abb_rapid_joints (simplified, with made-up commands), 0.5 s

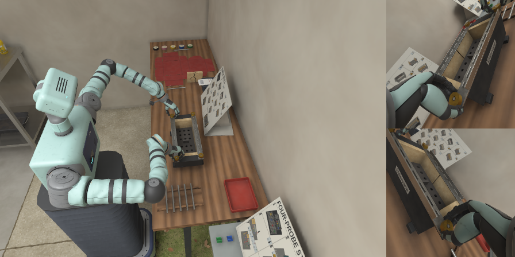R joints 82 24 -84 101 67 -88 112, 443 69 992, 0 0 -100, 96 28 0, 17, tips 11 25 104, 22 54 105, 3 54 105. L joints 44 94 -64 105 102 -32 4, 448 407 993, 0 0 -100, -91 42 0, 32, tips 13 -17 104, 20 -61 105, 5 -61 105. Torso joints 341. Base. Camera 428 -725 2026, 9 69 -72, 99 -13 0
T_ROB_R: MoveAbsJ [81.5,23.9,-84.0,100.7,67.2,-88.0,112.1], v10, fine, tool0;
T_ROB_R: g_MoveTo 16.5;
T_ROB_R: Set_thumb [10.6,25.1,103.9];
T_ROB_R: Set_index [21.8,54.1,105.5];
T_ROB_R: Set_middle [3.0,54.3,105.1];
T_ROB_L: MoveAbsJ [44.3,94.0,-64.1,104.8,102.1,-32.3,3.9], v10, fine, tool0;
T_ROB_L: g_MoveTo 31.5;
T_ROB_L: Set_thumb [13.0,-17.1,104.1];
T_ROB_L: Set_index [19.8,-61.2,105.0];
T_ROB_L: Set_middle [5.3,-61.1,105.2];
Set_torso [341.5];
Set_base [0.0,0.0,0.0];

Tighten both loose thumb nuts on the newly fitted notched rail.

T_ROB_R: MoveAbsJ [82.1,22.0,-84.1,99.3,70.3,-94.6,121.7], v20, fine, tool0;
T_ROB_R: g_MoveTo 1.4;
T_ROB_R: Set_thumb [19.5,59.5,86.0];
T_ROB_R: Set_index [17.0,34.0,96.4];
T_ROB_R: Set_middle [4.1,36.8,96.2];
T_ROB_L: MoveAbsJ [44.4,93.9,-64.1,104.8,101.9,-32.4,4.3], v10, fine, tool0;
T_ROB_L: g_MoveTo 31.0;
T_ROB_L: Set_thumb [12.9,-17.2,103.8];
T_ROB_L: Set_middle [4.7,-60.8,105.1];
Set_base [-0.1,0.1,0.0];
